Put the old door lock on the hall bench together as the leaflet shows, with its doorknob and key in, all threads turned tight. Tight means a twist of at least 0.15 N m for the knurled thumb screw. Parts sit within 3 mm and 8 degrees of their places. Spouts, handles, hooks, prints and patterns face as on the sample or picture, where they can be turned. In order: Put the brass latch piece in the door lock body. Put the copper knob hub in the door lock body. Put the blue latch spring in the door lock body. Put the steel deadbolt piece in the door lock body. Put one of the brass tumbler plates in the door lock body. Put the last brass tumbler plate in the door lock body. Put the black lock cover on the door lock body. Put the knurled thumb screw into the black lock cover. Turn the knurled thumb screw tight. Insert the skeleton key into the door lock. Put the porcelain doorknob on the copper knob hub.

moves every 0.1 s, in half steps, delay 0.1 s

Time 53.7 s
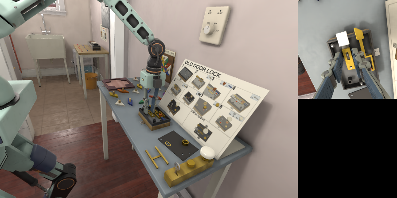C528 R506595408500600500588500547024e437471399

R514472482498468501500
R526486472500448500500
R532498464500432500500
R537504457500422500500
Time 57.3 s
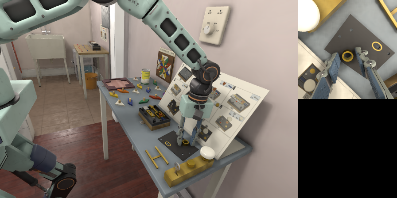C528 R542604366499600500400499495038e470485356

R500500500500500500500
hold
hold
hold
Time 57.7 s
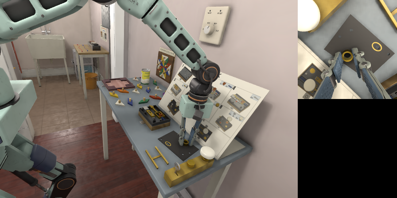C528 R542604366499600500400499494024e470485356

hold
hold
R498480501
R497460505
R489444518500504500500
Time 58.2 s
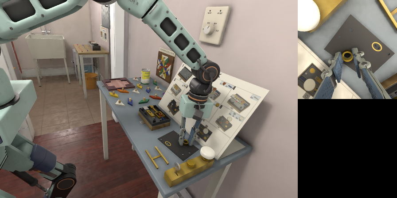C528 R542603366499600500400499494024e470484356

R480444531
R475456538498506501500
R473472542498506501500
R465488557501508502500
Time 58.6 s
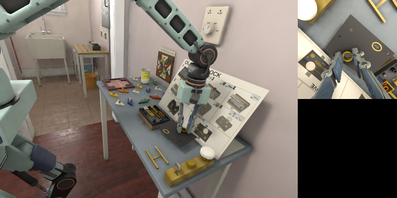C528 R539592372500600500400500498024e464476358

R454496572501510502500
R446498584500512500500e471482552
R446500587500514503500
R449500582500512503500
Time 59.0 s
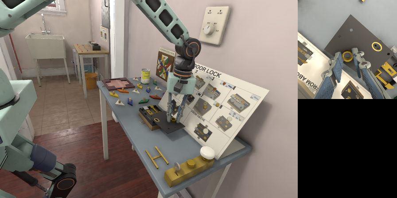C528 R529591387500600500400500505024e459471367

R456500568500510503500
R470502548501506502500
R481504527501504502500
R492502509
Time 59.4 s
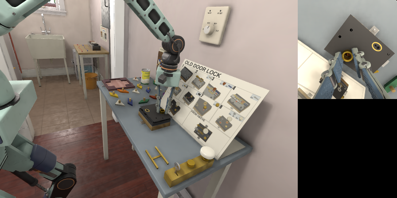C528 R520591401499600500401499513024e454470375

hold
R500498500
hold
hold
R502498499499498498500
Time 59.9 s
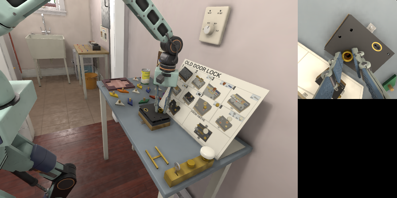C528 R519592404498600500401498514024e454470376

R502500499
R502508499
R499514498
R499510498
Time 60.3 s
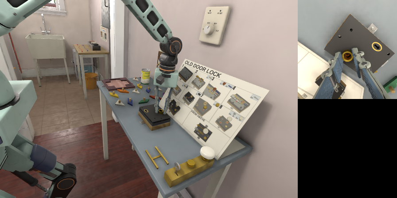C528 R519593403499600499401499513024e454470376

hold
R500500500
hold
R500502500500500500513
hold
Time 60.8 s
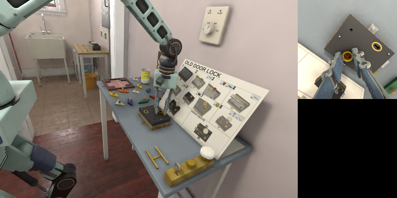C528 R519594403499600500401499513024e454471376

hold
hold
hold
hold
R500482500
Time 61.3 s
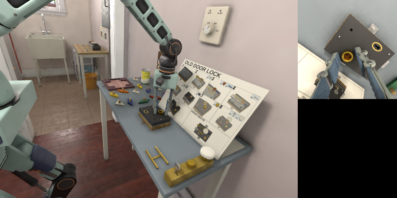C528 R519594403499600500401499513037e455471376

R500466497
R504464483502498499500
R509472465500496500500
R515482441500494500500
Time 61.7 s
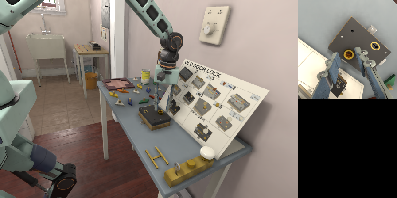C528 R520588401500600500401500512037e453468374

R521492423500492500500
R526496408500492500500
R529496403500490500500
R528496401498490501500
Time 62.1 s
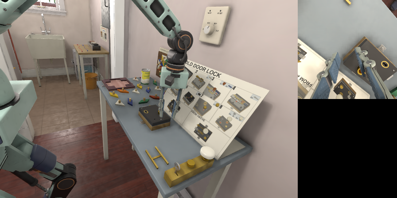C528 R525586383500600500400500506037e454466366

R528496401498490501500
R528496401500490500500
R528494398499490498500
R526496400499490498500e513508460
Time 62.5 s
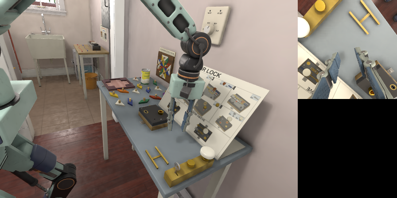C528 R531585362499600500400499498037e457466354

R528496404500492500500
R526496414498492501500
R522496425498492501500
R513502451
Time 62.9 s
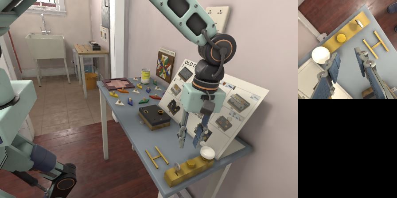C528 R536584341499600500400499491037e460469345

R506506473499498498500
R503504492
R500502497
hold
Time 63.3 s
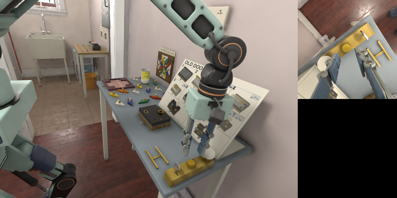C528 R538585336499600500401499489037e462471341

R500500500
hold
hold
R502512499
R502528496
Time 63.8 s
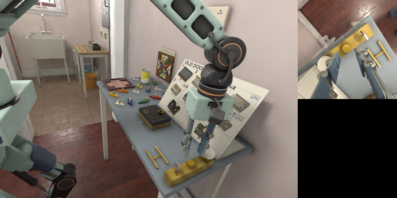C528 R538585336499600499401499490037e462471341

R503540495
R503542495502500499500
R503536497
R502526499
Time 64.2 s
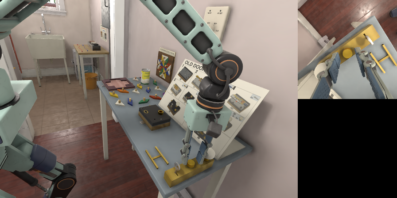C528 R538594335499600500401499490037e464474340

R500512500500500500500
R500504500
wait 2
R500500500500500500463
hold
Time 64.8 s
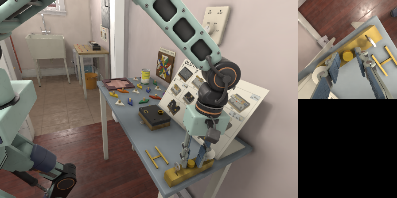C528 R538596335499600500401499490037e466476340

hold
hold
hold
hold
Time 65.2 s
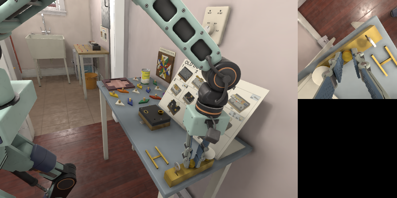C528 R538596335499600500401499490022e466476340

hold
hold
R498480501
R498464504500498500500
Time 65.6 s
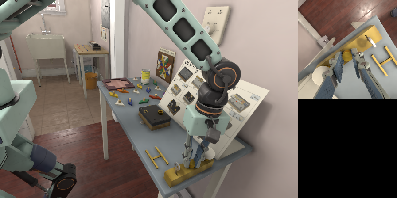C528 R538596335499600500401499490021e466476340

R495466512500488500500
R489478523500472500500
R477490547500448500500
R470494566500428500500
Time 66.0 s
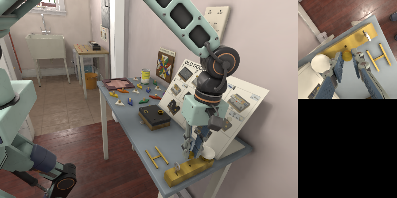C528 R536589339500600500403500474021e463472340

R464498577498416501500
R464498580500412503500
R461500582501408502500
R462498581503410500500
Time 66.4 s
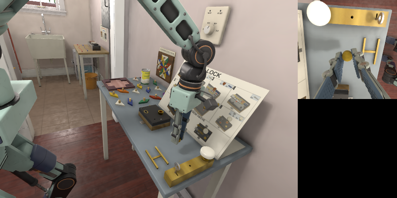C528 R528589356499600500439499421021e459467343

R461498580500410500500
R462500578500410500500e492490518
R462500584501410502500e495494515
R461500582501410502500e503504495
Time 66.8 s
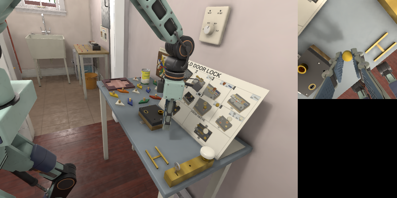C528 R520589374499600500504500400021e457464345

R465502573501416502500e513516475
R472504562501430502500e519524470
R482508543502452499500e519524473
R487510525502472499500e516520478
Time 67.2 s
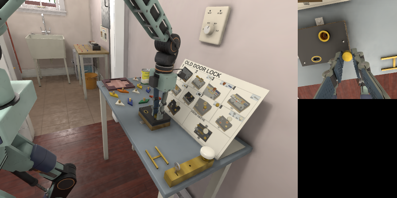C528 R513589389499600500559500419021e459467343

R495506510e511512488
R500502503501498502500
hold
hold
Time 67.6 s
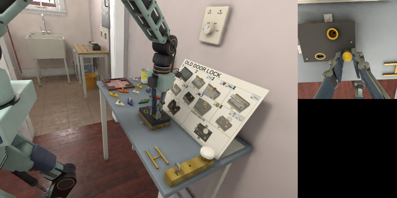C528 R512591392499600500566501425021e461470340

R498500501
R498502501e505506496
R498508501499500498500e508512491
R500514500e509514492
Re507510496
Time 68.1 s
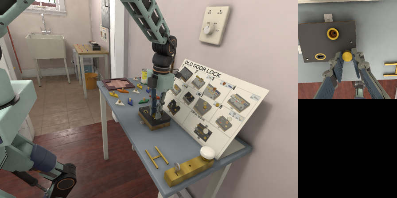C528 R511591392499600500565501424021e462471339

hold
hold
R501500502500546500500
R501500502500592500500
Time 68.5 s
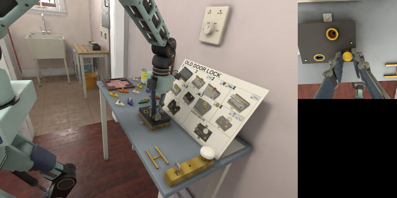C528 R511593392499600500566500425021e463473338

R500500503500608500500
R500500503500608500500
R500500503500610500500
R500500503500608500500
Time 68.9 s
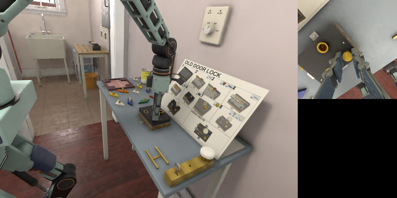C528 R511593392499600500506500400021e460469345

R500500503500610500500
R500500503500610500500
R498500504500610500500
R498500504500610500500
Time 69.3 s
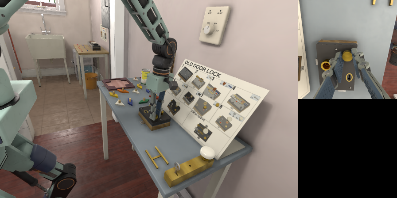C528 R511593391499600500423499436021e458466352

R498500504500608500500
R498500504500610500500
R498500504500610500500
R498500504500610500500
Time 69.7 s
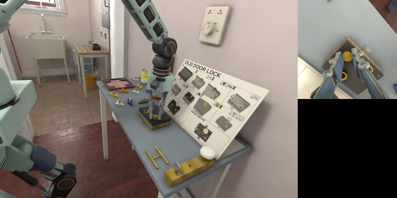C528 R512593391499600500401499514021e455464359

R498500504500608500500
R497500505500610500500
R497500505500610500500
R498500507500608500500
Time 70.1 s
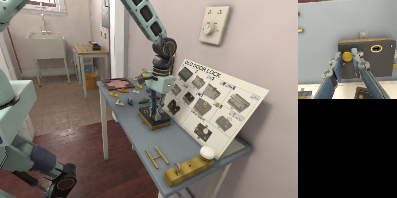C528 R512593391499600500445500583021e451463367

R498500507500608500500
R498500507500608500500
R497500505500610500500
R497500505500608500500
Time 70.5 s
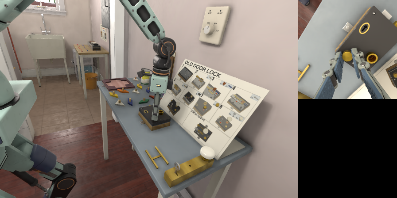C528 R512593391499600500514500599021e449464374

R498500507501608502500
R497500508501610502500
R497502508500610500500
R495502507500608500500
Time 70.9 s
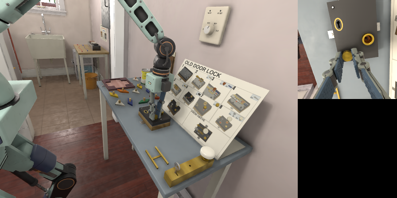C528 R512593391499600500588501547021e446465382

R495502507501608502500
R495502507501610502500
R495502507501608502500
R494502508500608503500
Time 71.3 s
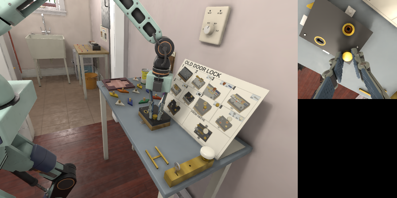C528 R512593391500600500597500476021e443468389

R494502508500610503500
R494502508501602502500
R494502508501562502500
R494502508501522502500
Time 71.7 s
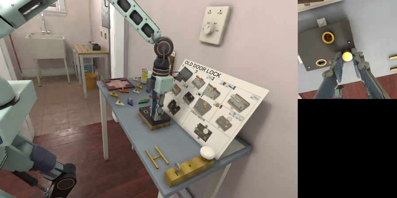C528 R512593391500600499541499409021e440471396

hold
hold
R497502505501498502510
R498500501500492500500
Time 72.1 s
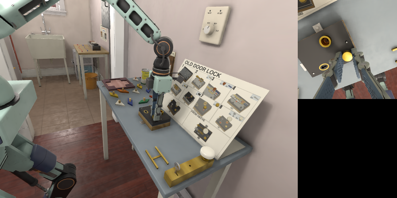C528 R512593391500600499531499405021e440472397

R499500498500452500500
R500500497500412500500
R500500497500394500500
R500500500500390500500
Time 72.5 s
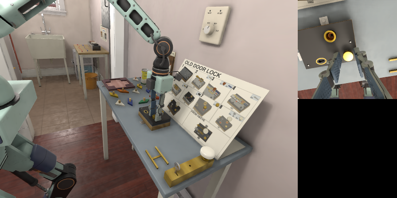C528 R512593391500600499562499421032e441470394

R500500500500390500500
R502500499500392500500
R500500500498392501500
R500498500500390500500
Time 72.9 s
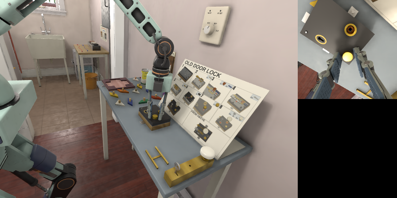C528 R512593391500600500600500493032e444466387

R500500500500392500500
R500500500500390500500
R501500502500390500500
R500500500500392500500
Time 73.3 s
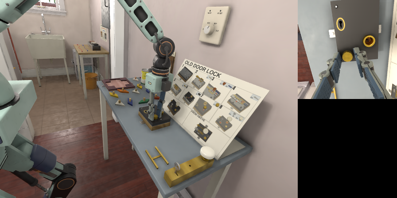C528 R512593391500600499572500570032e447464379

R500500500498392501500
R500500500498392501500
R500500500500392500500
R499498498500392500500
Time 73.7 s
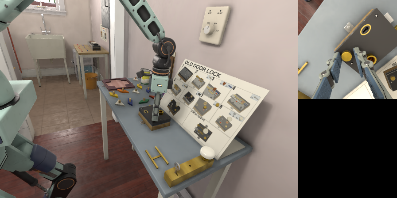C528 R512593391500600499496501600032e450463372

R499500498500392500500
R500500500500390500500
R500500500498392501500
R500500500498390501500
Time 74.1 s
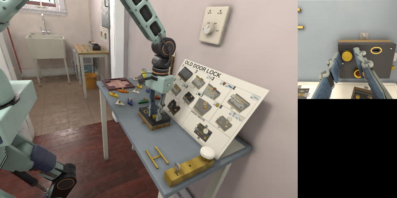C528 R511593391500600500424500565032e452463364

R502502499500392500500
R502500499500390500500
R500500500498392501500
R501500502498390501500
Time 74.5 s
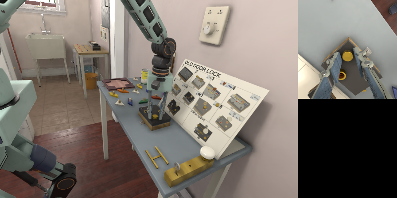C528 R512593391500600500401500488032e455464357

R500502500501390502500
R500500500501390502500
R499500498500392500500
R500500500500392500500
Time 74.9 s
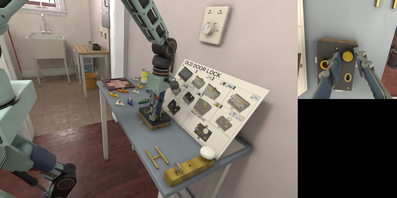C528 R512593392499600500443499418032e459467349

R498502501500394500500
R500502500500392500500
R500500500500392500500
R500500500500400500500
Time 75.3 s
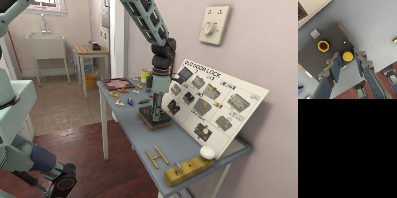C528 R511593392499600500523500403032e462470342

R500500500500438500500
R500500500500478500500
hold
hold
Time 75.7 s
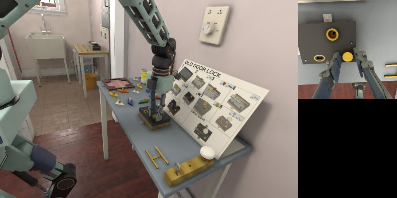C528 R511593392500600500566500425032e463473337

hold
hold
R500500500500500500468
hold
hold
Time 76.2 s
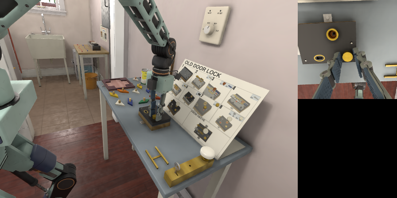C528 R511593392500600500566500425024e463473337

hold
hold
hold
R500500500500526500500
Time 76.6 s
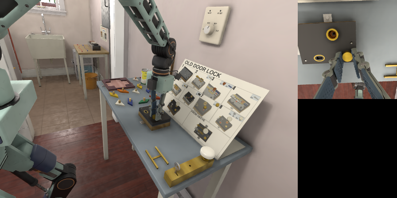C528 R511593392500600500566500425021e463473337

R500500500500570500500
R500500500500600500500
R498500501500608500500
R498500501500608500500
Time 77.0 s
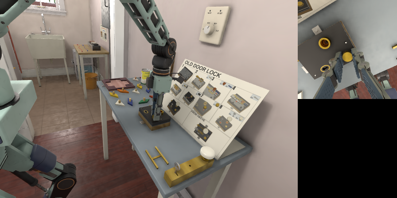C528 R512593392499600500516500401021e462471341

R498500501500608500500
R498500501500610500500
R498500501502608499500
R498500501502608499500
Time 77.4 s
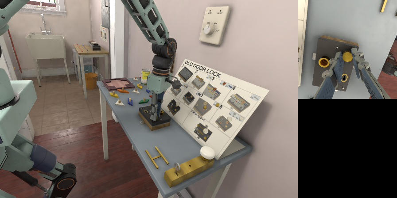C528 R512593391499600500446499416021e459467349

R500500503502608499500
R500500503502608499500
R500500503502610499500
R500500503502610499500
